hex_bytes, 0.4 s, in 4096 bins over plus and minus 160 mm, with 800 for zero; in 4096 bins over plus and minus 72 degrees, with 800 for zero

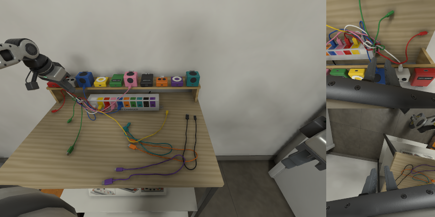R 300 310 165, -8 98 16, -90 0 -44, 19. L -409 354 523, 12 93 35, -94 0 33, 20. Base. Head 25 42. Camera 504, 0 67 74, 100 0 0

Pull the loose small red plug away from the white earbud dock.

800800800800800800D428BC8537C67FE7E07F1D1B800800800800800
